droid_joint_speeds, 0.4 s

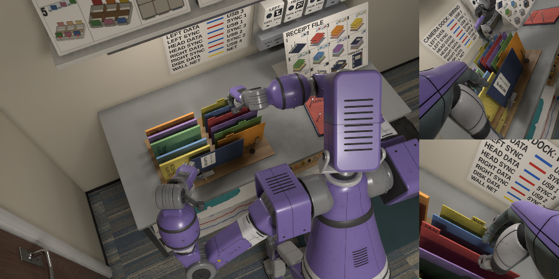R joints 122 0 -94 84 -124 76 -93, 549 161 196, 2 9 -100, 100 7 3, 20, tips 15 29 124, 23 64 125, 6 65 125, -10 40 66. L joints 4 56 83 126 107 -115 -14, 240 421 301, 0 0 -100, -86 51 0, 96, tips 15 12 123, 21 -106 124, 4 -106 125, -13 -107 122. Torso joints 404. Base. Camera -188 450 1432, 45 -11 -89, -30 -95 -4

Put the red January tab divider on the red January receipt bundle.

[-0.11, -0.07, -0.01, -0.10, -0.11, -0.06, -0.06, 0.79, 0.000, 0.000, 0.000, 0.000, 0.000, 0.000, 0.000, 0.000, 0.000, 0.000, 0.000, 0.000, 0.00, -0.01, 0.00, 0.00, -0.01, 0.00, -0.01, 0.00, 0.000, 0.000, 0.000, 0.000, 0.000, 0.000, 0.000, 0.000, 0.000, 0.000, 0.000, 0.000, 0.002, 0.000, 0.000, 0.000]
